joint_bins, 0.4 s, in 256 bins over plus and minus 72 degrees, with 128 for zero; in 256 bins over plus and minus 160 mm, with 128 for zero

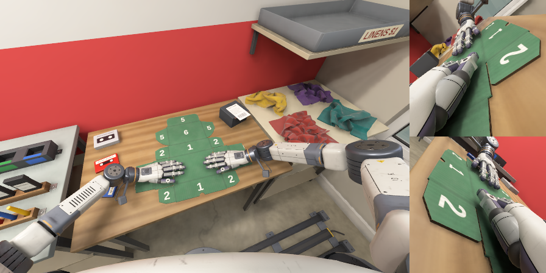R joints 62 40 -109 73 -11 42 59, 487 -110 695, 0 42 -91, 0 91 42, 28, tips 55 104 74, 26 141 101, 4 153 102, -18 145 97, -40 120 89. L joints 13 44 -40 89 111 -46 -86, 446 153 694, 10 -41 -91, -22 88 -42, 28, tips 56 -104 74, 26 -141 100, 5 -153 102, -18 -145 97, -40 -120 88. Torso joints 671. Base. Camera 127 -4 1379, 64 -3 -76, -5 -100 0

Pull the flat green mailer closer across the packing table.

125 125 129 123 129 129 126 79 129 127 128 128 129 127 128 128 128 128 128 128 127 128 128 128 125 128 124 128 127 125 80 128 128 128 128 127 127 128 128 128 128 128 128 128 128 128 128 128 128 128
